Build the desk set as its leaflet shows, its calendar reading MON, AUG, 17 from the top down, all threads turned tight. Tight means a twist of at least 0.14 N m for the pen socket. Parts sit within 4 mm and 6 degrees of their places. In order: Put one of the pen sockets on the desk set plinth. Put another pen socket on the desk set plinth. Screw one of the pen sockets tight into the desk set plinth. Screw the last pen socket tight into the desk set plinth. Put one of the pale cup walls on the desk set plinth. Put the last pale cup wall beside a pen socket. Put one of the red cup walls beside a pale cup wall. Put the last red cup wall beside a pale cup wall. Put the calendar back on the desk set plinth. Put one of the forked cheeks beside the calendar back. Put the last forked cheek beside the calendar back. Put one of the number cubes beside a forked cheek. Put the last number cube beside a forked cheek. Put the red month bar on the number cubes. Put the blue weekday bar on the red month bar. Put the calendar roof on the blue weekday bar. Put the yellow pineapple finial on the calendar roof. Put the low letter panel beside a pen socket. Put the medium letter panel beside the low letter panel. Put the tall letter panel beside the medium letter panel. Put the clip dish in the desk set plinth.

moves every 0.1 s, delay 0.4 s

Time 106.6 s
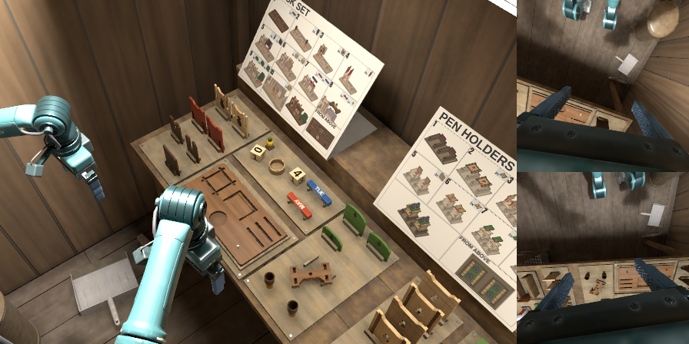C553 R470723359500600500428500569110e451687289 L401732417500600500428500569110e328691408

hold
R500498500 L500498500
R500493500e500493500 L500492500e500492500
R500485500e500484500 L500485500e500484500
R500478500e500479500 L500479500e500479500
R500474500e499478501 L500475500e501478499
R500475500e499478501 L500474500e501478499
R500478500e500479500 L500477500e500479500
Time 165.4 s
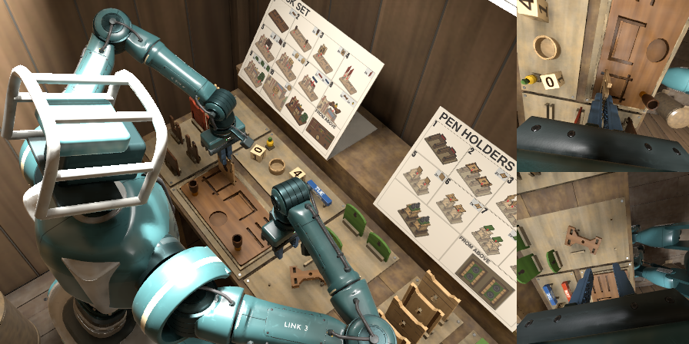C553 R515760389500600500422500437036e546718322 L476775467500600501419500441005e414687493

hold
L500503500500500500519
hold
hold
hold
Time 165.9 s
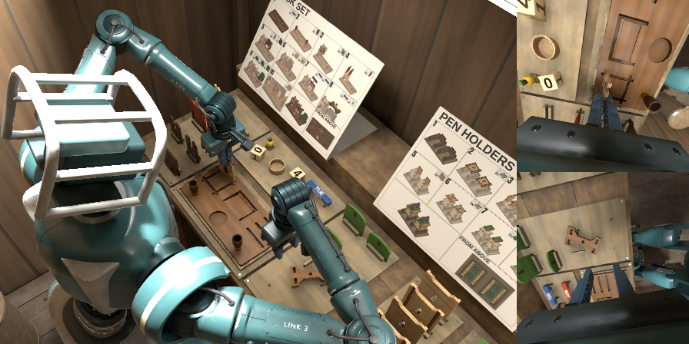C553 R515760389500600500422500437036e546718322 L476777466500600501419501441005e415688493

hold
hold
L500494500
L500482500
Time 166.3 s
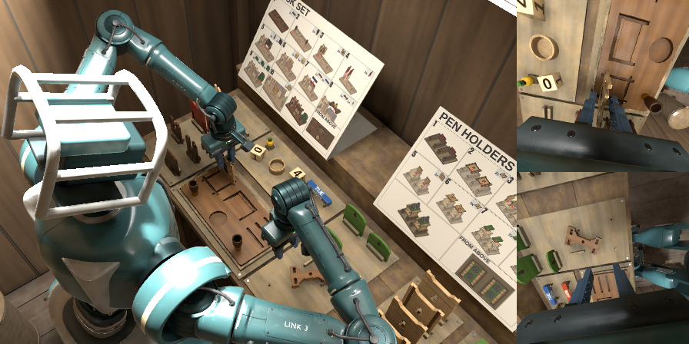C553 R515760389500600500422500437036e546718322 L476778466500600501419501441024e415689493

L499472506
L499469516
L498474530e481492501
L497482543
L496491551
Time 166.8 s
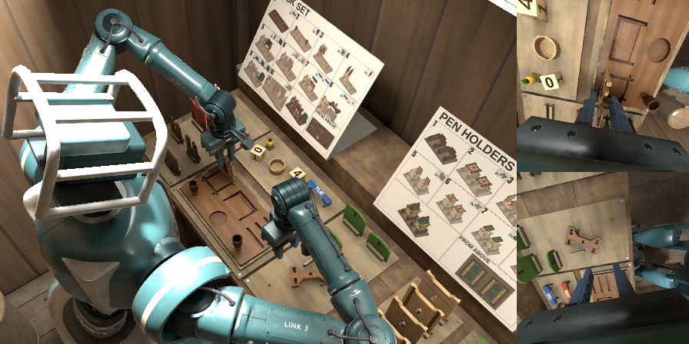C553 R515760389500600500422500437036e546718322 L476773467500600501419501441024e413686493

L496496554
L496500555
L496501555
L496504555e499508503
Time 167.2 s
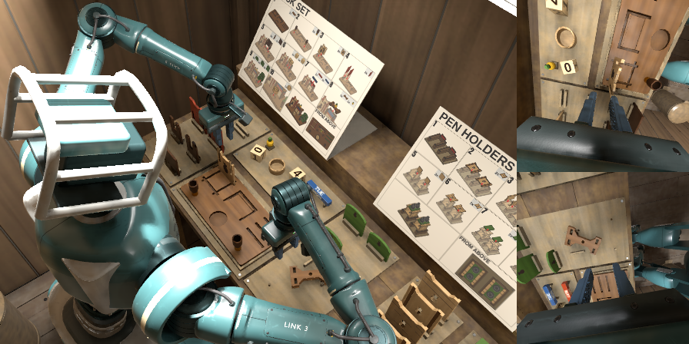C553 R515760389500600500422500437036e546719322 L475763481501600501419501441024e404685494

L496506554
L497508550
L498508543
L498509534
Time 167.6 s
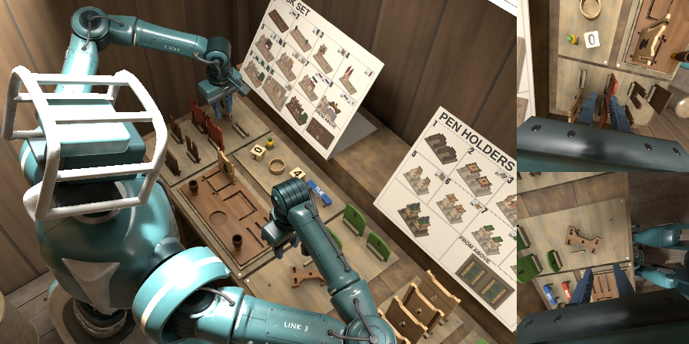C553 R515760389500600500422500437036e546718322 L474762505500600500419500441024e401690496

L499511524
L500509514
L500504506
hold
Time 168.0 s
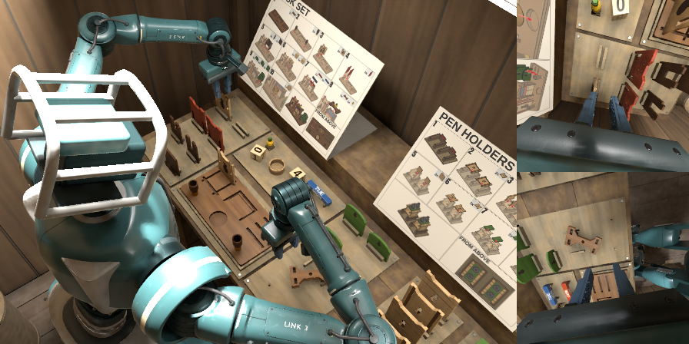C553 R515760389500600500422500437036e546718322 L472766525500600500419500441024e405695497

L500500500
hold
L499505500500499500500
L498514499
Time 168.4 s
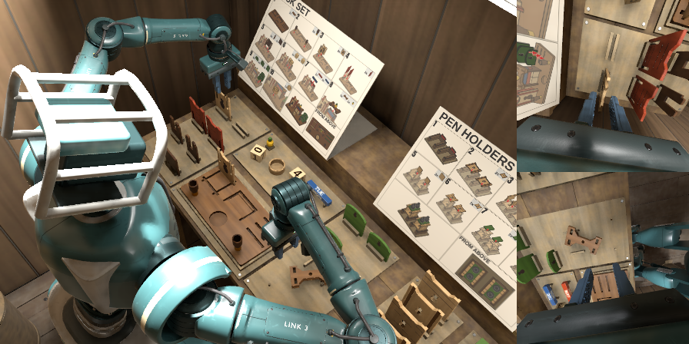C553 R515760389500600500422500437036e546718322 L472769530500600501419501441024e406697497

L497521499
L498523500
L500517500
L500508500
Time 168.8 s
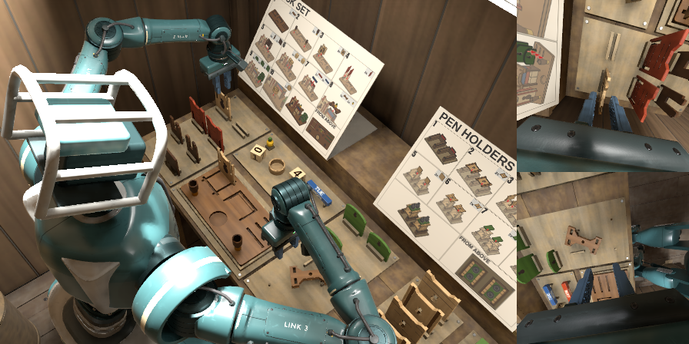C553 R515760389500600500422500437036e546718322 L471770530500600501420501440024e406697498

hold
hold
hold
L500500500500499500476
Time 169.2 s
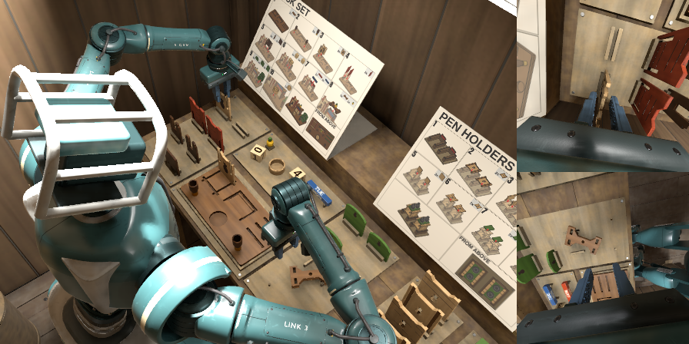C553 R515760389500600500422500437036e546718322 L471778530500600501420500440024e406701498

hold
hold
hold
hold
hold
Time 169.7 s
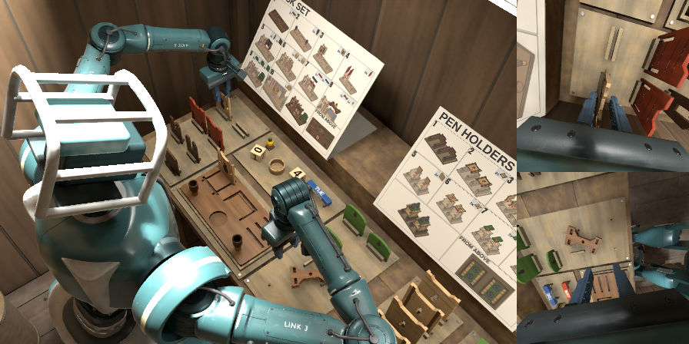C553 R515760389500600500422500437036e546718322 L471778530500600501420501440017e406701498

L500494500
L500485500
L500473496
L500463491e493480497
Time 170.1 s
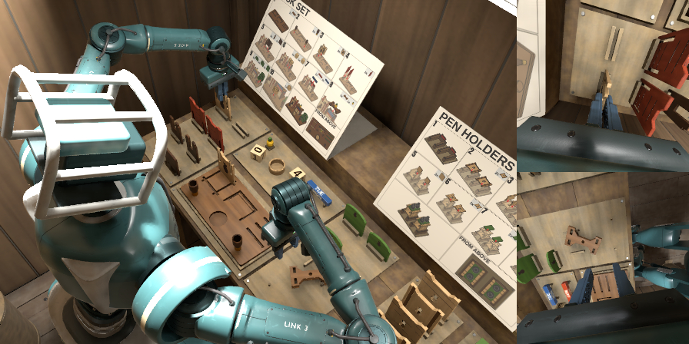C553 R515760389500600500422500437036e546718322 L471778530500600501420501440005e406701498

L499458482e489476496
L498459472e486475495
L497465464
L496471458
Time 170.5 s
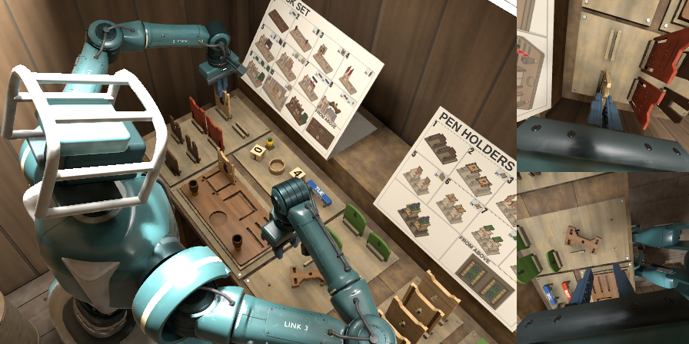C553 R515760389500600500422500437036e546718322 L471770529500600501420501440005e404696498

L496476454499501500500
L496482451
L496487449
L496492448
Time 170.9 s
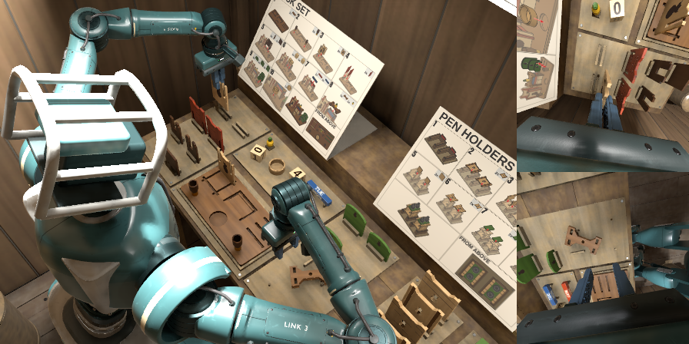C553 R515760389500600500422500437036e546718322 L470754516501600501420501440005e397687495

L496498448e500489495
L496504448e505489495
L497511450e509492496
L497519452
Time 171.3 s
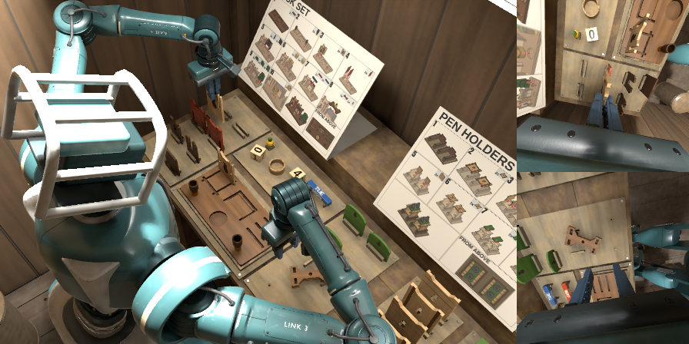C553 R515760389500600500422500437036e546718322 L468746495501600501420501441005e393682494

L497528457
L497535464
L498537474
L499535484
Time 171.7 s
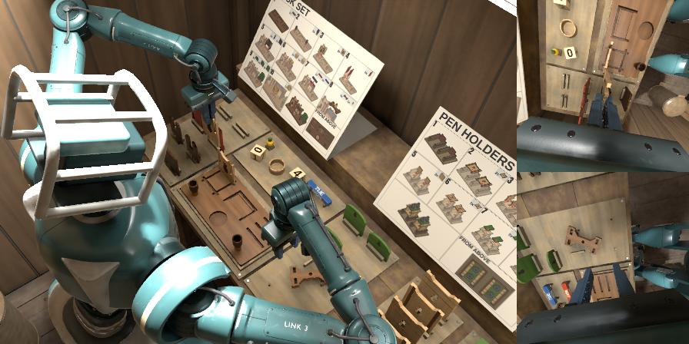C553 R515760389500600500422500437036e546718322 L467748476501600501420501440005e395678492

L499530492e515508501
L499524496
L500515498
L500507500
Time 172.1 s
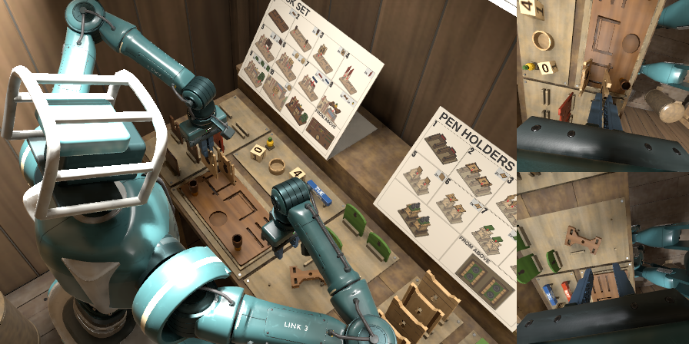C553 R515760389500600500422500437036e546718322 L465764460500600501420501440005e405682493

hold
hold
L500499500
hold
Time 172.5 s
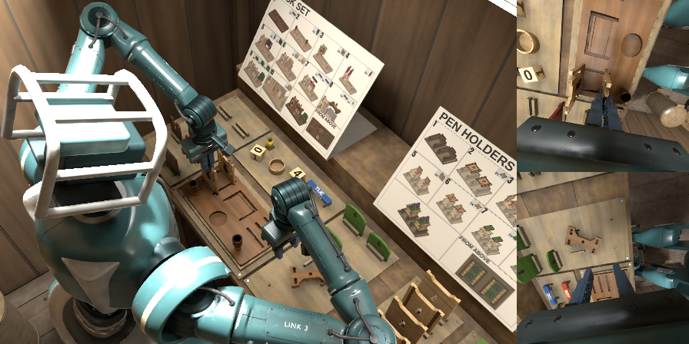C553 R515760389500600500422500437036e546718322 L465773458500600501420501440005e409684493

L500500500
L500503500500501501500
L500506500
L500507500
L500507500
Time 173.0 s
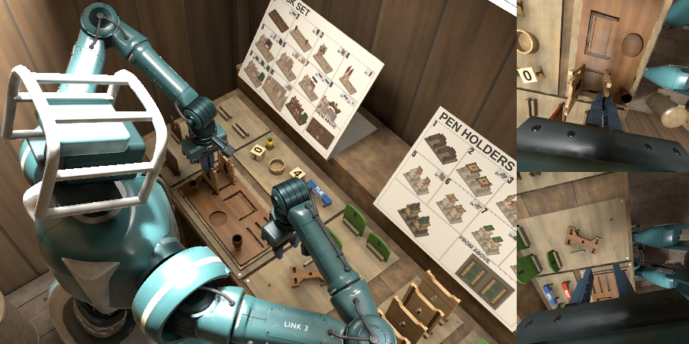C553 R515760389500600500422500437036e546718322 L465773458501600501420501440005e408684493

L500507500
L500507500e500509503
hold
hold
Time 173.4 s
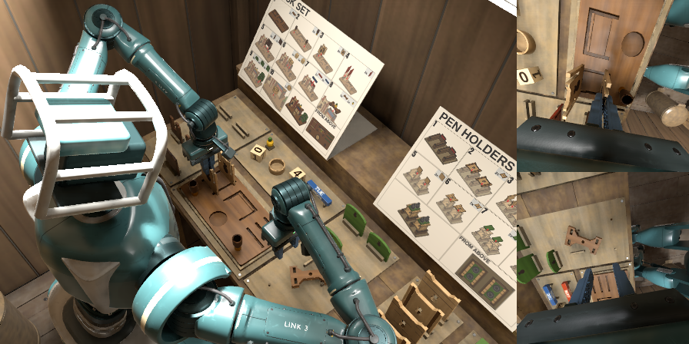C553 R515760389500600500422500437036e546718322 L465776458500600501419500441005e410685493

hold
L500504500500500500519
hold
hold
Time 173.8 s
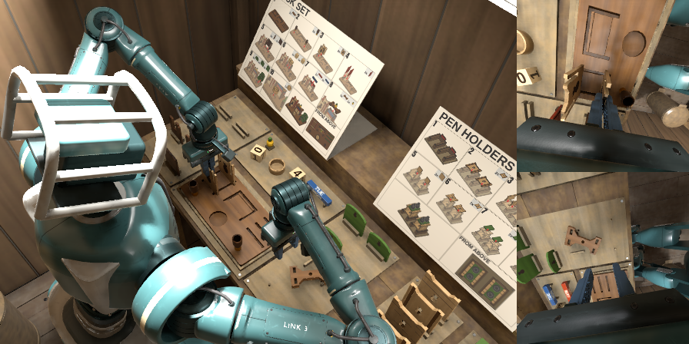C553 R515760389500600500422500437036e546718322 L465777458500600501419500441005e410687494

hold
L500493500
L500482500
L500475506
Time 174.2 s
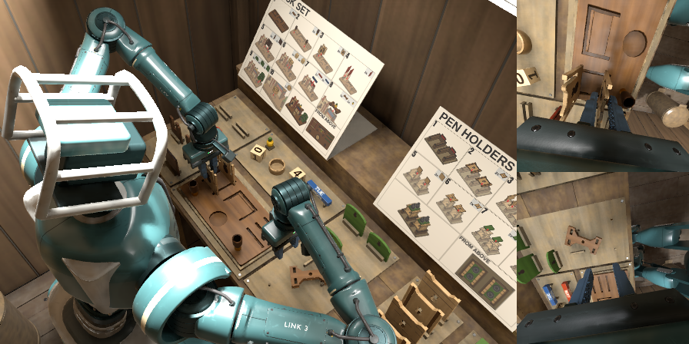C553 R515760389500600500422500437036e546719322 L465778458500600501419500441024e410688494

L501474518
L502479532
L503487544
L503494551
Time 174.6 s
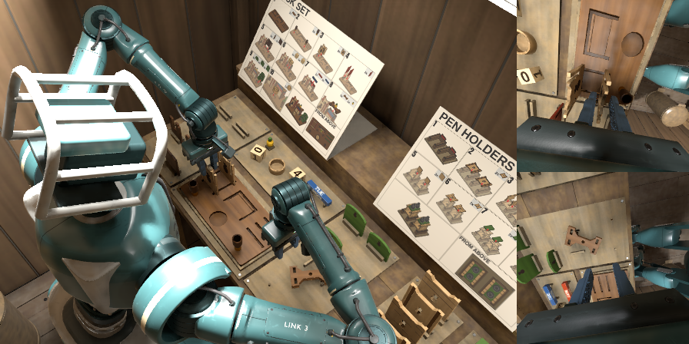C553 R515760389500600500422500437036e546719322 L465773458500600501419500441024e409686494

L503499553e487507504
L502503549e493507503
L502506543500500500500e497508503
L502508534e499511503
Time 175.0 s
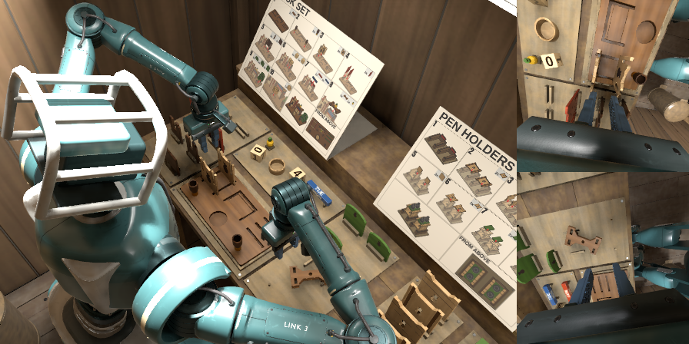C553 R515760389500600500422500437036e546719322 L466765476500600500419500441024e398686495

L502510524e500514504
L501509514e499514504
L501505506
hold
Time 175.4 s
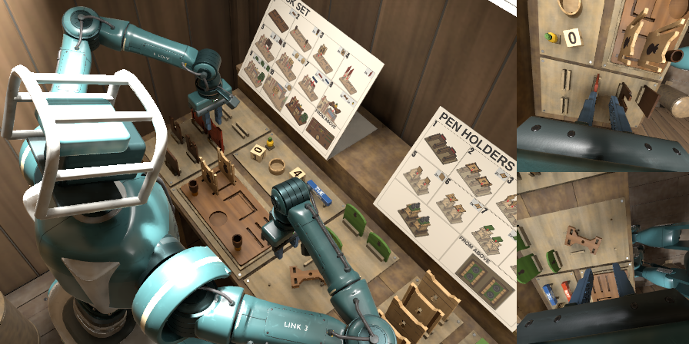C553 R515760389500600500422500437036e546718322 L467767495500600500419499441024e396690497

hold
hold
L498509500
L496518500
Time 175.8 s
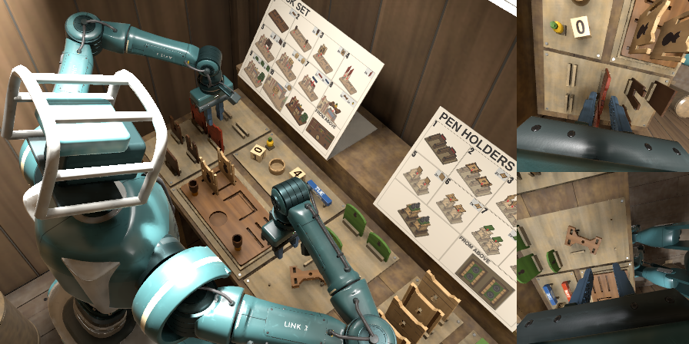C553 R515760389500600500422500437036e546718322 L468769499500600500419500441024e396694498

L497522499
L499520500
L500512500
hold
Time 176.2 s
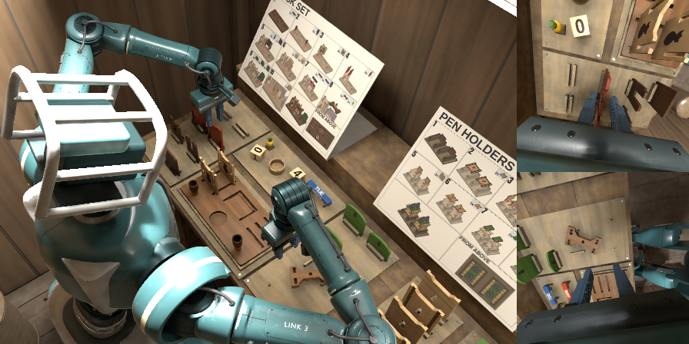C553 R515760389500600500422500437036e546718322 L467773499500600500419500441024e396695498

hold
L500500500500500499476
hold
hold
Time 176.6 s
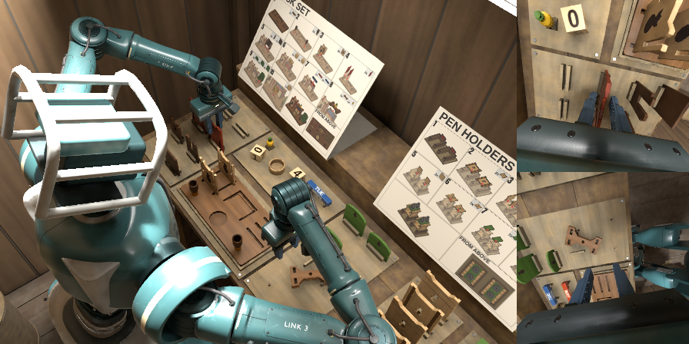C553 R515760389500600500422500437036e546718322 L467779499500600500419500441024e397698499

hold
hold
hold
L500498500
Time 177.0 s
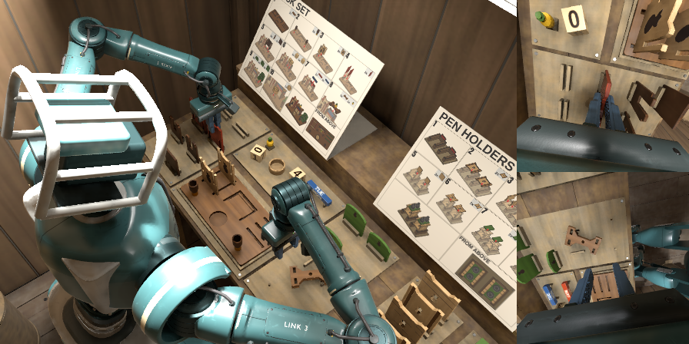C553 R515760389500600500422500437036e546718322 L467779499501600500419501441006e396698499

L500490500
L500480499500501500500
L501468498500508500500
L501459495500518501500e495483496
L502454490500528501500e497481495
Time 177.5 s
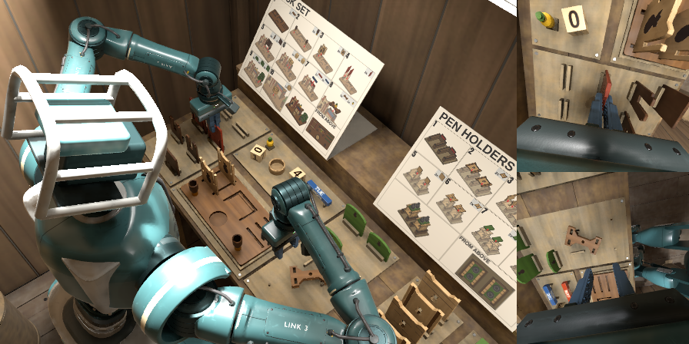C553 R515760389500600500422500437036e546718322 L467777499500600500419500441005e396697498

L504454483500537500500e499483495
L505460474500542500500e502486495
L506467468500543500500e507487495
L508476462500544501500e512489496
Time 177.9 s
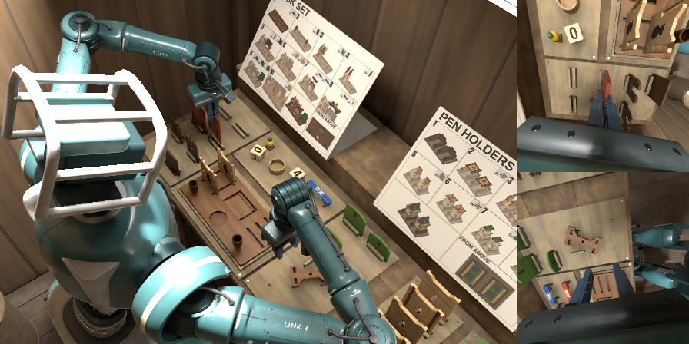C553 R515760389500600500422500437036e546718322 L467763497500600500410500457005e394693498

L509484457500544501500e516490496
L509494453500542500500
L509501453499539500500
L508507459499531500500
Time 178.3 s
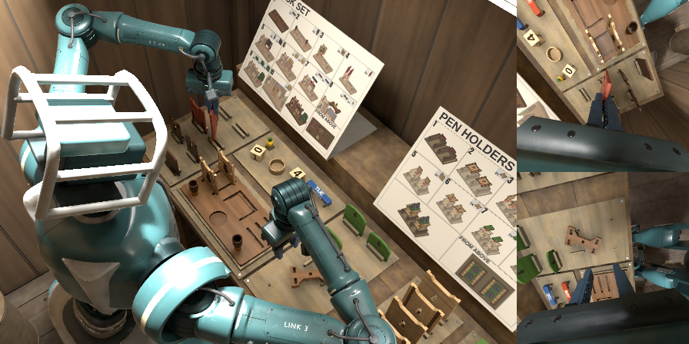C553 R515760389500600500422500437036e546718322 L470746483500600501403500526005e396685495

L507511467500522500500
L505513476500512500500
L503513484499505500500
L501508493
